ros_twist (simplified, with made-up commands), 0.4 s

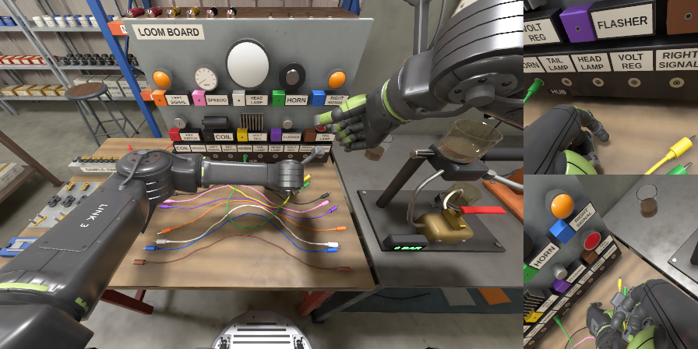R 420 -113 318, 35 74 -57, 50 -66 -56, 11, tips 18 28 106, 17 65 107, 6 44 74, -10 40 66, -21 39 60. L 531 -92 21, 16 -35 -92, -86 -51 5, 48, tips 13 -4 120, 14 -89 122, 7 -44 75, -10 -40 66, -21 -39 60. Base. Head 0 47. Camera 103 -1 529, 68 0 -73, 0 -100 0

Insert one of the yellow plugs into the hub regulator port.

right_twist: {linear: {x: 0.000, y: -0.001, z: 0.000}, angular: {x: 0.00, y: 0.00, z: 0.00}}
right_gripper: {position: 0.011}
right_thumb: {thumb_x: 0.000, thumb_y: 0.000, thumb_z: 0.000}
right_index: {index_x: 0.000, index_y: 0.000, index_z: 0.000}
right_middle: {middle_x: 0.000, middle_y: 0.000, middle_z: 0.000}
right_ring: {ring_x: 0.000, ring_y: 0.000, ring_z: 0.000}
right_little: {little_x: 0.000, little_y: 0.000, little_z: 0.000}
left_twist: {linear: {x: -0.019, y: -0.087, z: 0.024}, angular: {x: -0.04, y: 0.20, z: -0.21}}
left_gripper: {position: 0.045}
left_thumb: {thumb_x: -0.002, thumb_y: -0.001, thumb_z: 0.002}
left_index: {index_x: 0.003, index_y: 0.002, index_z: 0.001}
left_middle: {middle_x: 0.000, middle_y: 0.000, middle_z: 0.000}
left_ring: {ring_x: 0.000, ring_y: 0.000, ring_z: 0.000}
left_little: {little_x: 0.000, little_y: 0.000, little_z: 0.000}
cmd_vel: {linear: {x: 0.000, y: 0.000}, angular: {z: 0.000}}
head: {pan: 0.00, tilt: 0.00}
